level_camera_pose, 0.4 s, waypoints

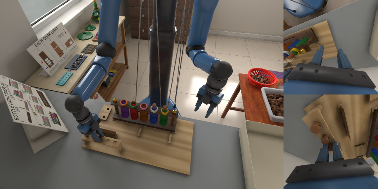R -229 755 414, 29 94 -17, 50 0 87, 18. L 268 657 486, -14 98 -15, 72 0 -69, 46. Base. Camera 855, -2 74 67, 100 3 0
R443689353529594483550500587018 L567664371486598485572500431046 B500500500

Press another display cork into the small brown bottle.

R443685353529594483550500587000
